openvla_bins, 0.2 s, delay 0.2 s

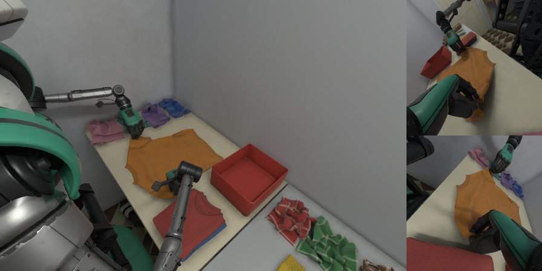R -112 224 770, -2 83 56, -52 -49 70, 0, tips 16 43 122, 20 58 124, 4 58 124, -13 55 122, -28 57 109. L -353 1 978, -5 79 61, -67 -48 56, 0, tips 16 -45 122, 20 -58 125, 4 -55 124, -13 -53 122, -28 -55 109. Base. Camera 707, 8 -77 -63

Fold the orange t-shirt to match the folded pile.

128 128 128 128 128 128 0 128 128 128 128 128 128 128 128 128 128 128 128 128 128 128 135 127 116 134 126 134 2 128 128 128 128 128 128 128 128 128 128 128 128 128 128 128 128 128 128
